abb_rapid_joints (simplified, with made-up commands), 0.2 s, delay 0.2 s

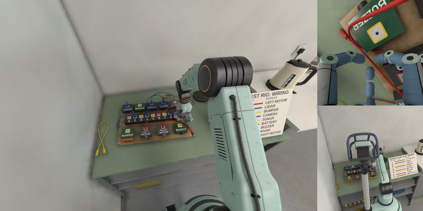R joints 4 42 89 -8 56 -21, 492 -61 899, -23 -10 -97, 90 37 -25, 22, tips 0 -19 133, 16 9 132, -17 9 132. Torso joints 302. Base. Camera 49 195 1554, 67 -12 -73, -18 -98 0
MoveAbsJ [3.7,42.3,89.1,-7.5,55.8,-21.1], v10, fine, tool0;
g_MoveTo 22.1;
Set_thumb [0.0,-19.2,132.7];
Set_index [16.3,9.4,132.3];
Set_middle [-16.6,9.5,132.3];
Set_torso [301.6];
Set_base [0.0,0.0,0.0];

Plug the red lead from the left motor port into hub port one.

MoveAbsJ [3.7,42.7,89.4,-7.6,55.0,-21.0], v10, fine, tool0;
g_MoveTo 19.7;
Set_thumb [0.0,-19.1,132.2];
Set_index [13.3,7.4,133.3];
Set_middle [-13.6,7.5,133.3];
